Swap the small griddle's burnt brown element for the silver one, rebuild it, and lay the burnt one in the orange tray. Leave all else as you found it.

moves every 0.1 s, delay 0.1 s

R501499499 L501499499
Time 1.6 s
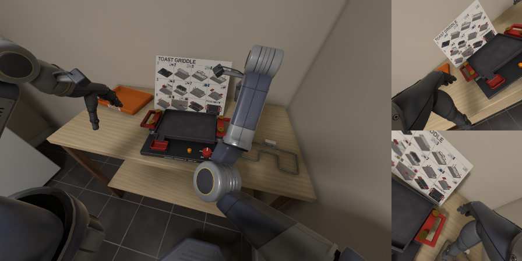C545 R534583366500600500521500598096t515488623i521606624m504606625r487607622l472604602e507585291 L421573342500600500479500402096t515512623i521394624m504394625r487393622l472396602e373569272

R501497499 L501497499
R501491498e500492500 L501491498e500492500
R501483498e500484500 L501483498e500484500
R500477498e500478501 L501476498e500479501
R500476499e501478501 L501475498e500478502
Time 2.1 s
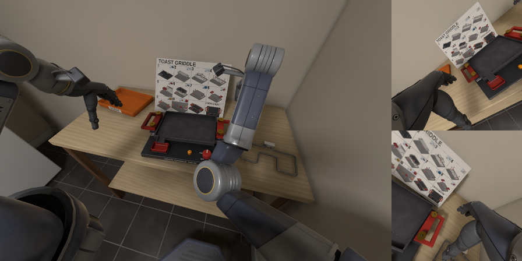C545 R534581366500600500521500598096t515488623i521606624m504606625r487607622l472604602e507584291 L421572342500600500479500402096t515512623i521394624m504394625r487393622l472396602e373568272

R501477499e501478501 L501477499e500478502
R501479499e500480500 L501479499e500480501
R501480499e500480500 L501480499e500481501
R501480498e500480500 L501479499e500481501
R501480498e500480500 L501479499e500481501
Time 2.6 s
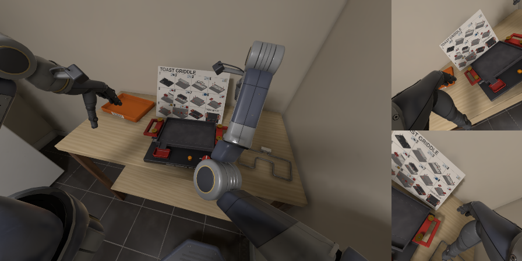C545 R534581366500600500521500598096t515488623i521606624m504606625r487607622l472604602e507583292 L421571342500600500479500402096t515512623i521394624m504394625r487393622l472396602e373568272

R501480498e500481500 L501480498e500481500
R501483499e500483499 L501484498e500484499
R501490499e500489498 L501491498e500490498
hold
L500499499
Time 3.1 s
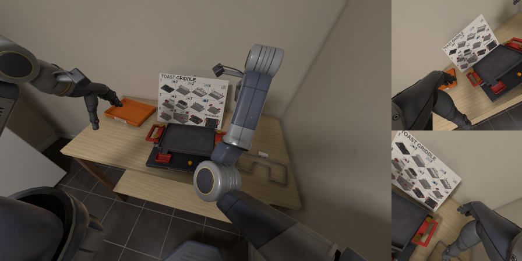C545 R534583366500600500521500598096t515488623i521606624m504606625r487607622l472604602e507585291 L421573342500600500479500402096t515512623i521394624m504394625r487393622l472396602e373569272

hold
hold
R501499498
B501503500
B502511500
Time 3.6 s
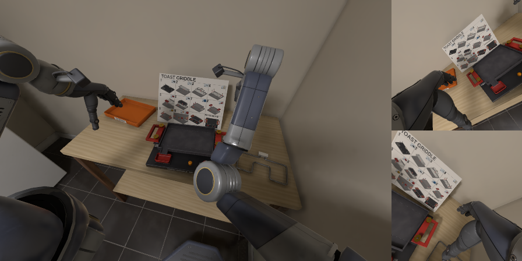C545 R534583366500600500521500598096t515488623i521606624m504606625r487607622l472604602e507585291 L421573342500600500479500402096t515512623i521394624m504394625r487393622l472396602e373569272

B504522500
B506533500
B508542500
B510549500
B511553500
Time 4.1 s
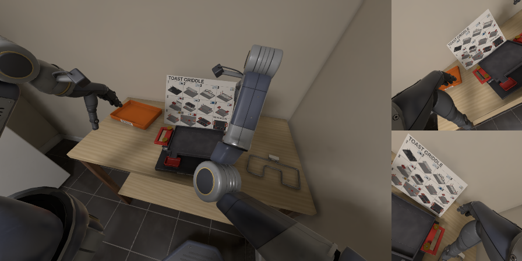C545 R534583366500600500521500598096t515488623i521606624m504606625r487607622l472604602e509585290 L421573342500600500479500402096t515512623i521394624m504394625r487393622l472396602e375569271

B511555500
B510553500
B509550500
L503498497 B509545500
B508538500
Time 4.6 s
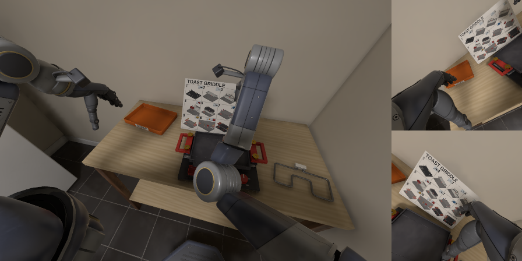C546 R534583366500600500521500598096t515488623i521606624m504606625r487607622l472604602e510585290 L421573342500600500479500402096t515512623i521394624m504394625r487393622l472396602e376569270

B505528500
B503518500
hold
hold
hold
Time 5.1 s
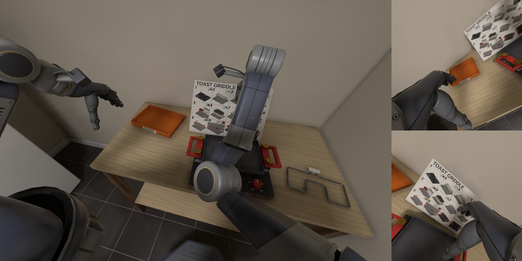C545 R535582366500600500521500598096t515488623i521606624m504606625r487607622l472604602e508585291 L422573342500600500479500402096t515512623i521394624m504394625r487393622l472396602e374569272

hold
hold
hold
hold
hold
